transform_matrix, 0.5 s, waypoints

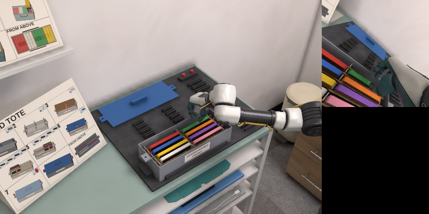R 515 -484 116, 0 -9 -100, 53 -84 8, 17, tips 15 30 124, 24 63 126, 7 63 125, -10 41 66, -21 39 59. Base. Camera 720 555 1106, -5 -74 -67, -100 7 -1
matrix: 0.848 0.530 0.004 0.515 0.528 -0.844 -0.094 -0.484 -0.047 0.082 -0.996 0.116; gripper: 0.017; thumb: 0.015 0.030 0.124; index: 0.024 0.063 0.126; middle: 0.007 0.063 0.125; ring: -0.010 0.041 0.066; little: -0.021 0.039 0.059
base: 0.000 0.000 0.000

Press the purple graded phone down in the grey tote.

matrix: 0.899 0.437 0.029 0.439 0.438 -0.897 -0.063 -0.675 -0.002 0.069 -0.998 0.139; gripper: 0.018; thumb: 0.014 0.030 0.124; ring: -0.010 0.041 0.065; little: -0.021 0.038 0.059
